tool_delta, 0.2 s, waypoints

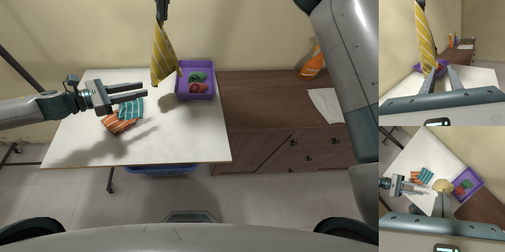R -80 225 543, -16 98 10, 80 7 60, 2. L -172 427 445, 83 24 51, 52 0 -85, 36. Base. Head 0 56. Camera 1444, 0 83 56, 100 0 0

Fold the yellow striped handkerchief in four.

R492500498500498517498 L501503497498499501500 B500500500 E501499
